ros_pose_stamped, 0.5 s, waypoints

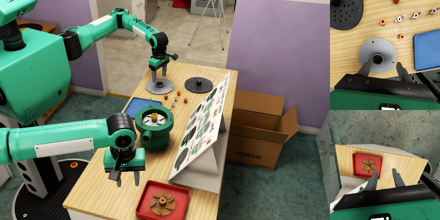R 687 -215 179, 1 0 -100, -86 -50 -1, 42. L 429 486 83, 0 0 -100, -21 -98 0, 69. Base. Camera 1014 -631 873, -34 70 -63, 90 45 1
right_pose: {position: {x: 0.6867, y: -0.2149, z: 0.1795}, orientation: {x: -0.867, y: 0.498, z: -0.004, w: 0.003}}
right_gripper: {position: 0.0424}
left_pose: {position: {x: 0.4293, y: 0.4857, z: 0.0829}, orientation: {x: 0.994, y: -0.107, z: 0.001, w: 0.000}}
left_gripper: {position: 0.0695}
base: {forward: 0.0000, left: 0.0000, turn_left: 0.000}

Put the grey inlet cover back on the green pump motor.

right_pose: {position: {x: 0.6870, y: -0.2152, z: 0.1792}, orientation: {x: -0.867, y: 0.498, z: -0.004, w: 0.003}}
left_pose: {position: {x: 0.4160, y: 0.5153, z: 0.0513}, orientation: {x: 1.000, y: -0.010, z: 0.001, w: -0.004}}
